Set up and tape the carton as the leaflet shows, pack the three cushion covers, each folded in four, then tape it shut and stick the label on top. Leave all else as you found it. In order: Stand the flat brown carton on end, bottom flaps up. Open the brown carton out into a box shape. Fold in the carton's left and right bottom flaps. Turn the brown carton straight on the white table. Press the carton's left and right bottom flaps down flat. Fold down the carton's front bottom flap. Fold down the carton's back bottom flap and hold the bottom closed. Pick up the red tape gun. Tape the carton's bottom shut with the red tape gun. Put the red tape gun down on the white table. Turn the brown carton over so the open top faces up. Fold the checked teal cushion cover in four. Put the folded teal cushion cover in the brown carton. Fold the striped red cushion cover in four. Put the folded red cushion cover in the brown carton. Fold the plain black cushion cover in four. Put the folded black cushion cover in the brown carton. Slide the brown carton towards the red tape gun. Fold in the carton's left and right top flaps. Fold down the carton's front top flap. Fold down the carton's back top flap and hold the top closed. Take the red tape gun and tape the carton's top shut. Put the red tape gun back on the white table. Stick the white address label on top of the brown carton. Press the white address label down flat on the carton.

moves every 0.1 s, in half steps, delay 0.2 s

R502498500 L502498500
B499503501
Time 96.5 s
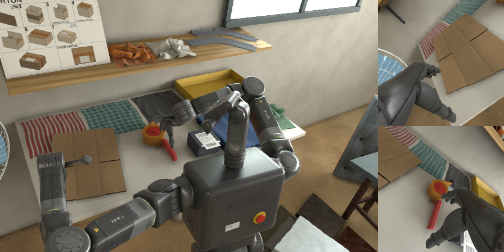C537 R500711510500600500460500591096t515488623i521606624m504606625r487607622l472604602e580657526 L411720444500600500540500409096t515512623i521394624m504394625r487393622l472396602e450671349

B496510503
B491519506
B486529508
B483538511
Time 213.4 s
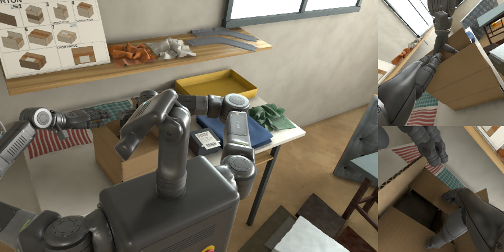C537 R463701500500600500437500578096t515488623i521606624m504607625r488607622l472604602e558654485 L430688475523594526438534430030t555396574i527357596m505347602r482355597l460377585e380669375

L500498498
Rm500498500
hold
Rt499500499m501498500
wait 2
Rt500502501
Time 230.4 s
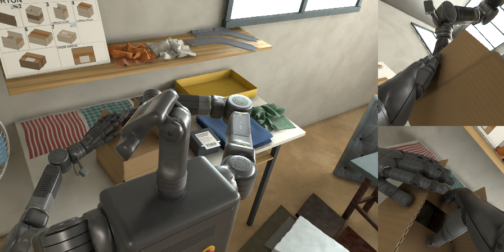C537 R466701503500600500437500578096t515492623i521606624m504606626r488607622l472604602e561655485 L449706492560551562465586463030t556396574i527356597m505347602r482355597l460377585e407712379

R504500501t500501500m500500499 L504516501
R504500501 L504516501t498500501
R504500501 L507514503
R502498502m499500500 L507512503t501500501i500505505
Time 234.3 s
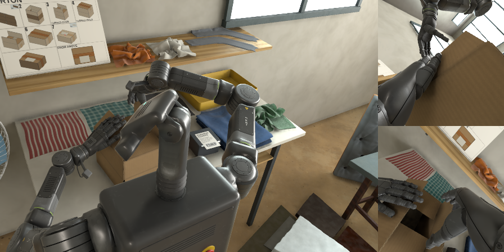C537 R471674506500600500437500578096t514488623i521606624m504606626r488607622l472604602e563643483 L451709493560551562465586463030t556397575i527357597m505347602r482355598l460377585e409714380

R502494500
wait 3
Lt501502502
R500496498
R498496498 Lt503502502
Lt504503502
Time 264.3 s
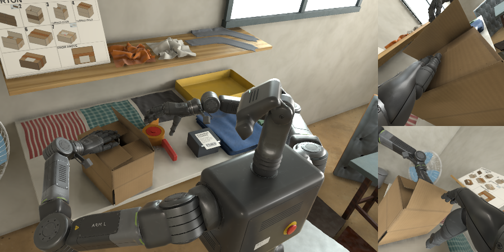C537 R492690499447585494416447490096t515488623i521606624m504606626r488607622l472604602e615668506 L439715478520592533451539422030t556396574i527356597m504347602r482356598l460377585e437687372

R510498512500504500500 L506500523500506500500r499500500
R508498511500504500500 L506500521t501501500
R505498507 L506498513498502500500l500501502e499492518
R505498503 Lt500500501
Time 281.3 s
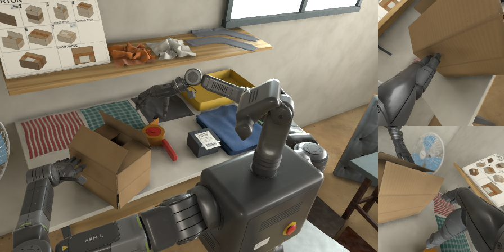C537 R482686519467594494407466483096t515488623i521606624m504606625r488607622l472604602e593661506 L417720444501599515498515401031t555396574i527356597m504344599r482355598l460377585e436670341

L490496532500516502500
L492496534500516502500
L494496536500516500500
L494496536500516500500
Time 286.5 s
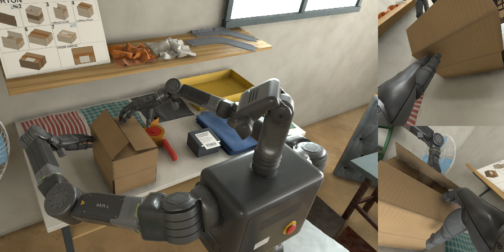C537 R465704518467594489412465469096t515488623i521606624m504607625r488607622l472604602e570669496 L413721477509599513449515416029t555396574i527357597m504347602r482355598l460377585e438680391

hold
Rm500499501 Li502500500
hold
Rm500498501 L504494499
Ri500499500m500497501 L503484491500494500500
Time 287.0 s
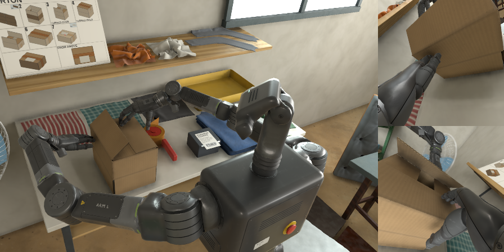C537 R465705517466593489412464469096t515488623i521606624m504608625r488607622l472604602e570670496 L413721477509599512449515416029t555396574i527357597m504347602r482355598l460377585e438680391

L501470484502490500500
L503454473506486499500i500499499
Rm500496501 L511442470510484498500e484490432
L521438472509490496500i499500500
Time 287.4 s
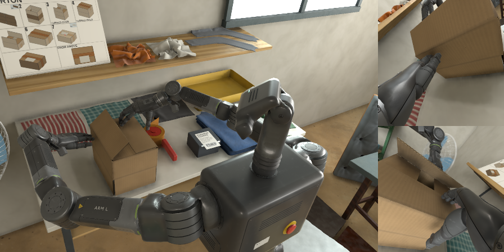C537 R465705517466593489412464469096t515488623i521606624m504608625r488607622l472604602e570670496 L413717475508599514453516413029t555396574i528357597m504347602r482355598l460377585e437679387

L533436480511496494500i499500500
Rm501496501 L543442490511500494500
Rm501495501 L550448497511500494500
Ri500499500 L561464499511500494500
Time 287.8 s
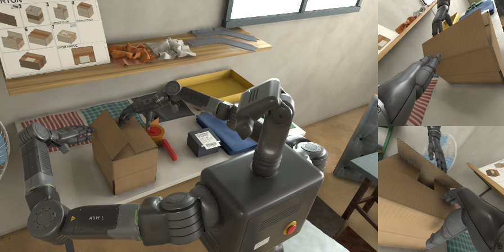C537 R465705517466593489412464469096t515488623i521606624m504608625r488607622l472604602e570670496 L419702470510597523459525412030t555396574i527357597m504347602r482355598l460377585e434677372

L569480498511500494500
Ri500498500m500494501 L573490497509500494500
Ri500496502 L571496499509500496500
Ri500495502 L572500503508502497500e502502475
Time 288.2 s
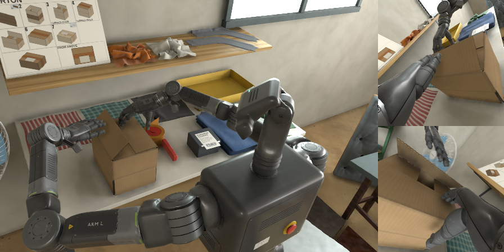C537 R465705517466593489412464469096t515488623i521605624m504608625r488607622l472604602e569670496 L432697470514594530461534414030t555396574i527357597m504347602r482355598l460377585e434678365

Ri500494502m501494501 L572502505508502497500
Ri500494501m501494501 L560502503
R504504501501500496500i500494501 L545504504504500497500
L531508504
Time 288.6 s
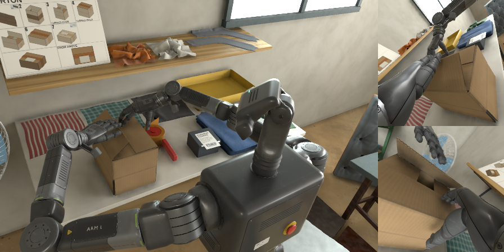C537 R465705517466593489412464470096t515488623i521603625m504606625r488607622l472604602e569670496 L445698471516592535461538416030t555396574i527357597m504347602r482355598l460377585e434679361

Ri500493502 L525516504504500497500
R506506499i500491503 L521520504
L518520507
Ri500492502 L518520509
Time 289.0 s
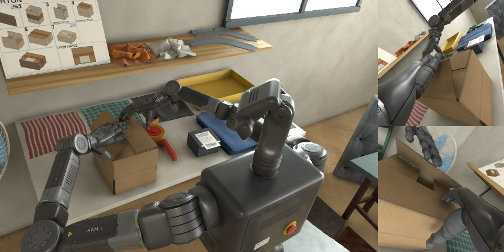C537 R465705517466594489412465470096t515488623i521602625m504605625r488607622l472604602e569670496 L451701472517591537462541417030t555396574i527357597m504347602r482355598l460377585e435680360

Ri500493501m500498501 L518520509r500500499
Ri500494501 L516522509
L514524508t499500500r500501501
Rm500499501 L511526506502500500500
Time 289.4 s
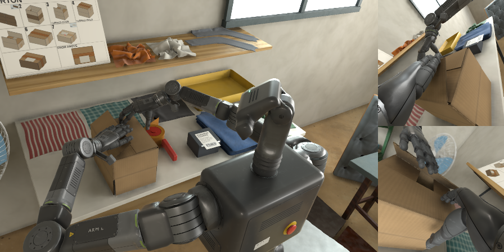C537 R465705517466593489412464470096t515488623i521600626m504604626r488607622l472604602e569670496 L455706474518591537462541417029t555396574i527357597m504347602r482355596l460377585e436683361

L509528504
Rm501500500 L507528503t500500501
Ri500493501 L507528503
Ri500493502 L504528501500500500500t499500501
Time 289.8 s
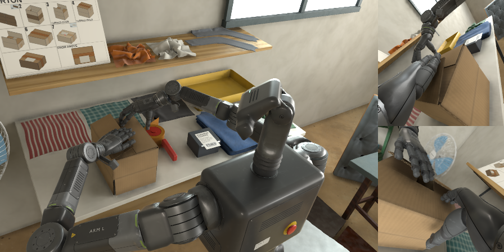C537 R465705517466593489412464470096t515488623i521601625m504605626r488607622l472604602e569670496 L457712475518591538462542418029t555396574i527357597m504347602r482355597l460377585e437686362

Ri500492502 L502526500t500501501
Ri500491502 L502518500r500501502
Rm500499500 Ll500502502
Lt502501501r499501501
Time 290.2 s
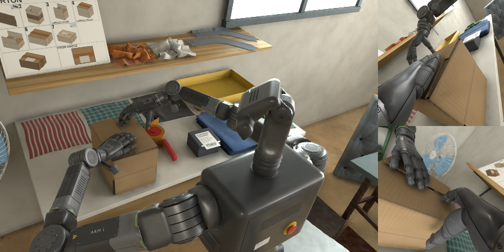C537 R465705517466594489412465470096t515488623i521601625m505606626r488607622l472604602e569670496 L457716476518591538462543418030t555396574i527356596m504346601r483354597l460377585e438688362

Ri500491502 Lr499504504l500501501
R506504501t500502501i500490502m500497500r500497500l500498501 Lr499503503l499500499
R507490503t500508502i500490501m500492500r500491500l500494503 L502504500t500500501m500501501r499501501
R511476504t500512501i500488500m500488500r500488500l500492504 L502506500
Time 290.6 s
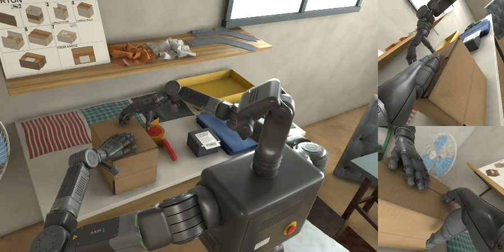C537 R465705517466594489412465470096t515488623i521601625m504605625r488606622l472604603e569670496 L457717476518590539462543418030t556396574i527356596m504346601r482355598l460377585e438689362

R527470513501498496500t500513501i500490500m500488500r500488500
R544470520503496493500i500494499m500488500r500488500l500495502 Li500501501m500501502
R558484526506494487500m500495500r500495500l500492503 Ll500500501
R565500525509492482500t500503498m499496500r500496500e528478517 L502504498m500502503
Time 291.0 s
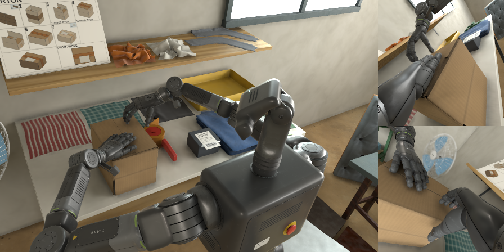C537 R470700520470595489411468468070t515504626i521587626m505590625r488590622l472595607e572667498 L457717476519590539462543418031t556396574i527356596m504346601r482355597l460377584e438689362

R567508524509490480500t500499500i500497500e525478514 Lt499500501i499501502m500501501r500502502
R567512524508490478500t501513500i500491500m500494499e520482511 Ll500499499
R563522525509490480500t500503500i500501500m500499500l500499500e516490509 Ll501500500
R559530522507492482500t500508499i500498500m500498500 Li500501501m500502502r500502502l500500499
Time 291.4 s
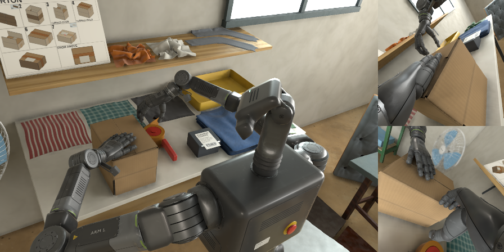C537 R484702525484599494410483461061t515507625i521582625m504585625r488586622l472589609e578663501 L457717476519590539462543418031t556396574i527356596m504346601r482355597l460376584e438689361

R553542521506494487500t500496499i500505500m500502500 Li500500501m500502503
R546552518504494487500 Lt501501501m500503503l500501501
R539560515504494489500t500496500 Li500502502m500502502
R532560510504496491500 Li500505505m500501501
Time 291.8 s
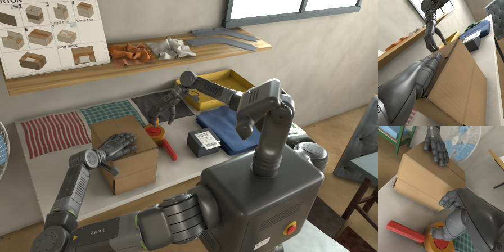C537 R495709530494600498411493456058t515511624i521584625m504584625r488586622l472588609e582663502 L457717476519590539462543418031t556396574i527355596m504345601r482355597l460377584e438689361

R526554508 Li500501501m500503503r500502503
R517538505502498498500
R509518503 Li500500499m500501501r500502502
Li500500499r500501501
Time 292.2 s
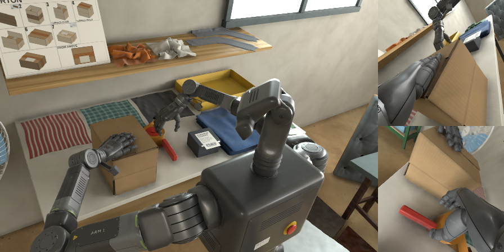C537 R501722532499600500412499453062t515508624i521585625m504585625r488586622l472588609e584669502 L457716476519590540462544418030t557397575i527357598m504347602r482355598l460377585e438689361

Li500500498r500501501
R502498500 Lt499500500i500500498
Li500500498
R506498501 L504506501i500500497 B500500502
R515498503500502500500 L509506506498502502500t500500501i500499496 B501499507
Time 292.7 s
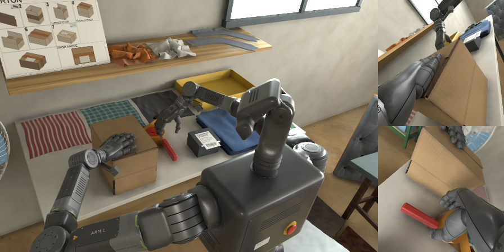C537 R501723532500600500412500453062t515508624i521585625m504585625r488586622l472588609e583670502 L457717476519590539462544418030t555396574i527357598m504347602r482355598l460377585e438689361

R523498504500506500500 L514506510498506502500t499500501i500501498 B502498511
R529498505500506500500 L517504513496506501500t500500501 B502497515
R536500508500508500500e541496513 L521504516496508501500i500501502 B503497517
R538498507500508500500 L524504518496508501500i500500502m500502503 B503496519
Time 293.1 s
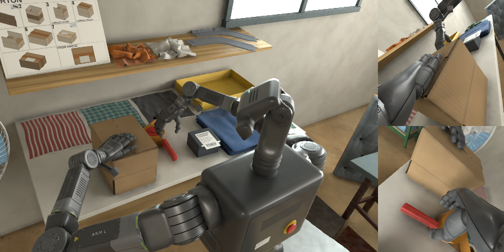C537 R501723532500600500412500453062t515508624i521585625m504585625r488586622l472588609e586670505 L457717476519590540462544418030t556396574i527357595m504346601r482355597l460377585e440690361

R538498507500508500500 L522504520498508500500i500501503r500502502 B503496520
R538498505500508500500 L522504518498508502500t500501500i500501502m500503503 B503497520
R534498506500506500500 L519504517496508503500 B503497517
R525498504500504500500 L514504512496506501500t500500501i500501502 B502497514
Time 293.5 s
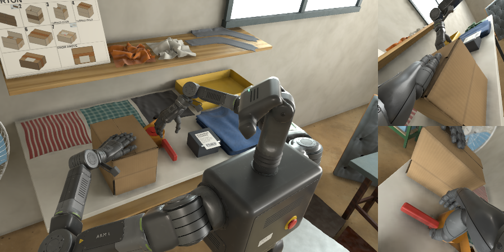C537 R501723532500600500412500453062t515508624i521585625m504585625r488586622l472588609e588670510 L457717476519590540462544418030t556396574i527357596m504346602r482355597l460377585e442692361

R521498502500504500500 L512504508e499496514 B502498511
L509504503496502501500i500501501r500502502 B501499506
R504498499 Li500500501
L502506498t500500501
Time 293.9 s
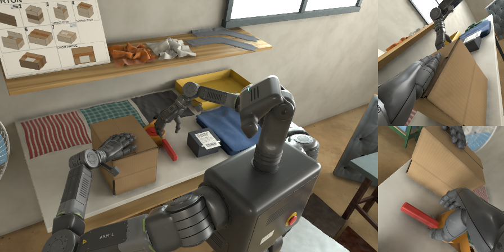C537 R501723532500600500412500453062t515508624i521585625m504585625r488586622l472588609e591670514 L457717476518590539462544418030t555396574i527357597m504347602r482355597l460377585e444692362

hold
Lt501501500i500500499m500502503
R502498500 Lt497499500
Lt496499501i500501500r501502503
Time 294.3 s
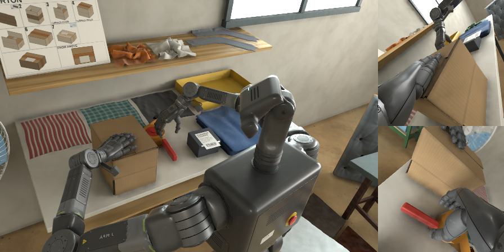C537 R501723532500600500412500453062t515508624i521585625m504585625r488586622l472588609e591670514 L457717476519590539462544418030t556396575i527356597m504346601r482355597l460377585e444692362

Lt495499501i500501502m500502502
Lt501501500i500501501
Lr501502502l501500500
Lt502501500m500503503
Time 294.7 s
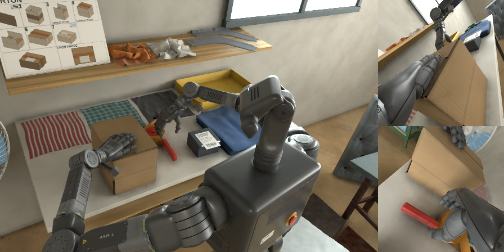C537 R501723532500600500412500453062t515508624i521585625m504585625r488586622l472588609e591670514 L457717476519590540462544418029t552395574i527356596m504346602r482355598l460377585e444692362

L502498500500500500500i500501502
R502506498 Lt502501501i500500501r500502502
R502516498
R502530498 L502502498l499500500
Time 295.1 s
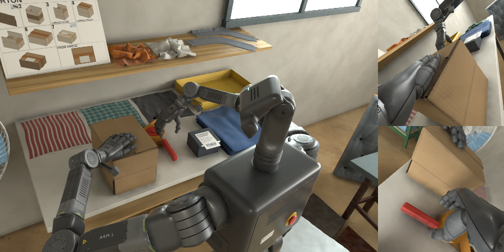C537 R501724532500600500412500453062t515508624i521585625m504585625r488586622l472588609e591670514 L457716476519589541463545419029t554396574i527357597m505347602r483355598l461377585e444692362

R502542498
R502548498
R501548496 Lm500501502
R501546496
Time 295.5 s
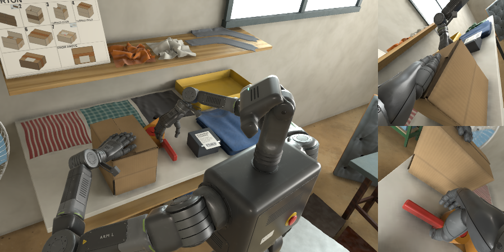C537 R501732532500600500412500453062t515508624i521585625m504585625r488586622l472588609e590675513 L457716476519589540463545419029t554396574i527356597m505347602r483356598l460377585e444692362

R504546497
R502538498 Lm500503503r499501502
R502530498
R502516498
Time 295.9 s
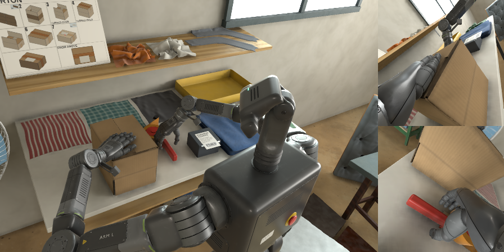C537 R502741532500600500412500453062t515508624i521585625m504585625r488586622l472588609e589679512 L457716476519589540463545419030t554396574i527356597m505347603r483355598l460377585e444692362

Lm500501501r500503503
Lr500504504
Lm499501501r500503503
Rt500502500i500498500m500499500r500498500l500498500 Lr499500500
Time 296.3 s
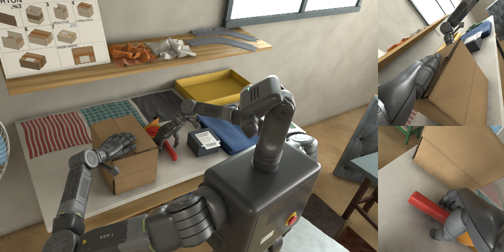C537 R501744531500600500412500453062t515508624i521585625m504585625r488586622l472588609e588681511 L457716476519589541463545419030t554396574i527356597m505347602r482356598l460377585e444692362

Rt500506500i500495500m500495500r500495500l500495500 Lr500501500
Rl500495500 Lm500501501r500501500
Rt500505500i500495500m500495500r500495500l500495500 Li500500499
Rt500504500i500495500m500495500r500495500l500495500 Lt501500500r500502502
Rt500504500i500495500m500495500r500495500l500495500 Li499500500
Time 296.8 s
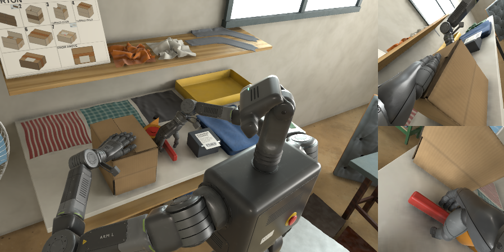C537 R501744531500600500412500453054t515513624i521581625m504581625r488582622l473583609e588681511 L457716476519589540463545419030t554396574i527356597m504347602r482355597l460377585e444692362

Rt500504500i500495500m500495500r500495500l500495500 Lt502501500i500500501
Rt500504500i500495500m500496500r500495500l500495500
Rt500504500i500495500m500496500r500495500l500495500 Lr500502503
Rt500504500i500495500m500496500r500495500l500495500 Lt501501501
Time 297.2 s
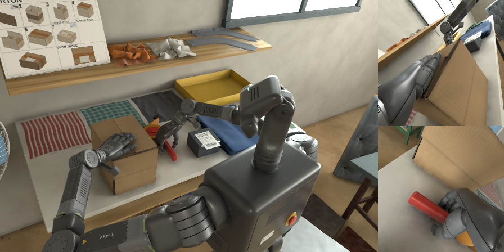C537 R501744531500600500412500453042t515518624i521574625m504575625r488575622l473576609e588681511 L457716476519589540463545419030t555396574i527356596m504346602r482355597l460377585e444692362

Rt500504500i500495500m500496500r500495500l500495500 Lt500501501i500499499
Rt500504500i500495500m500496500r500495500l500495500 Li500500499m499502502r500501502
Rt500504500i500495500m500496500r500495500l500495500
Rt500505500i500495500m500496500r500495500l500495500 Lt502501501i500501501
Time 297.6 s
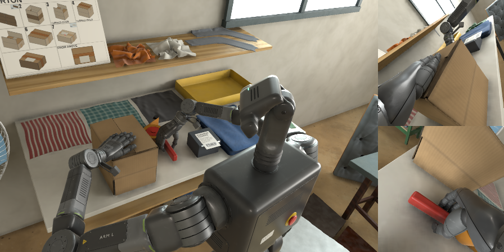C537 R501744531500600500412500453032t515522624i521569625m504570625r488569622l473570609e588681511 L457716476519589540463545419030t555396574i527356596m504346602r482355597l460377585e444692362

Rt499505500i500499500m500496500r500495500l500495500 Lt503501501
Rt499505500m500496500r500495500l500495500 Lt502501501r500501501
Rt500505500m500496500r499500500l500495500 Lt500501501
Rt500500499m500495500l499500500 Lt500501501m500502502r500502502
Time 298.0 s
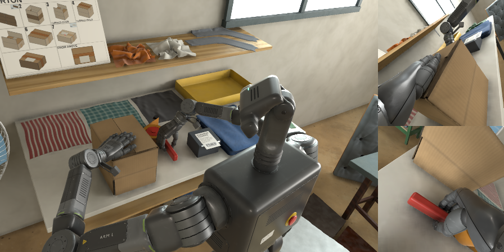C537 R501744531500600500412500453021t515528625i521564626m504564625r488563622l473563609e588681511 L457716476519589541463545419030t555396574i527356597m504347602r482354597l460377585e444692362

Rt500506498i500497499m500499499r500498499l500499500 Lt499500501r500501500
Rt502521493i500489497m500496498r501497499l500498499 Lt501501501r500501501
Rt504534486i500483494m500493496r501495498 Lt500501501m500502503r500502502
Rt505538483i499481493m501490496r501494498l501497499 Lt497500501
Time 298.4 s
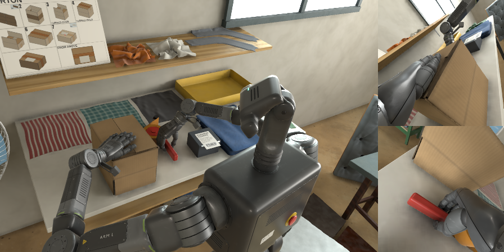C537 R501744531500600500412500452019t515529624i521563625m504563625r487563622l472562609e588681511 L457716476519589540463545419030t555396574i527356597m504347602r482355597l460377585e444692362

Rr500495498
Rt504536483i499481492 Lm500502502r500502502
Ri500480492 Lt498499501
Rt503535483
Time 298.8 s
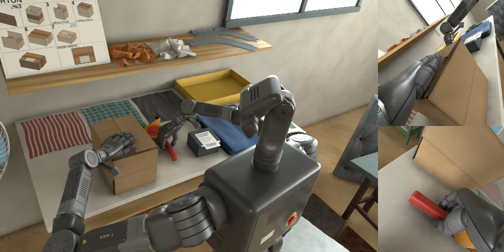C537 R501744531500600500412500452016t516532624i520563625m504563625r488562621l473561609e588681511 L457716476519589541463545419030t553396574i527356597m504347602r482355597l460377585e444692362

Lt496499501r500502503
Lt498500500
hold
Lt501501500r501502502
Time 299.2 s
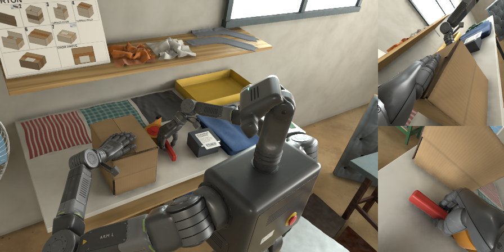C537 R501744531500600500412500452016t516532624i521563625m505563625r487562621l473561609e588681511 L457716476519589541463545419029t552395575i527356597m504347602r482355597l460377585e444692362

Lt502501500
hold
R502492500 Lt500500501
R502484500 Lr500502502
R500478500t501535483m500489495e503484506
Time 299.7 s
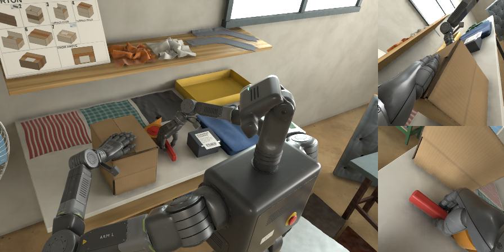C537 R501744531500600500412500452016t516532624i521563625m505563625r487562621l473561609e588681511 L457716476519589541463545419029t551395574i527356597m504347602r483355597l460377585e444692362

R500478500
R500478498
R502476498
R502476498
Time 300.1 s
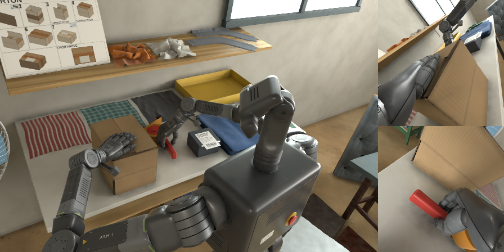C537 R502741531501600500412501453016t516532624i521563625m504563625r487562621l473561609e589678512 L457716476519589541463545419028t552395574i527356597m504347602r482355597l460377585e444692362

R502478500 Lt500501501
R500484500
Lt500501501
Lt499500501m500501501
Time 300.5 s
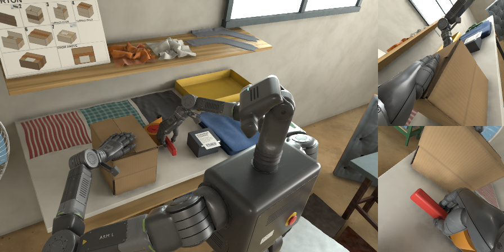C537 R502737531501600500412500453016t516532624i521563625m504563625r487562621l473561609e589677512 L457716476519589541463545419028t551395574i527356597m504347602r482355597l460377585e444692362

Lt498500501
hold
Rt500534484i499479491r501496499l502498500
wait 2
Lt499500501
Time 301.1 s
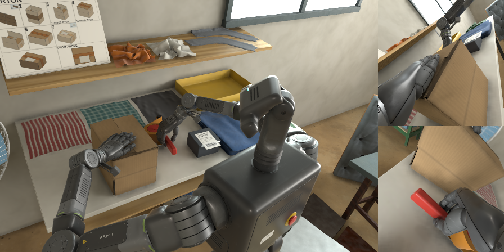C537 R501737531501600500412500453016t516532624i521563625m504562625r487562621l473561609e589677512 L457716476519589541463545419028t550395574i527356597m504347602r482355597l460377585e444692362

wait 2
R504500489
R510506476500502502500
R516512463500504502500 Lt499500500
R520516452500504502500
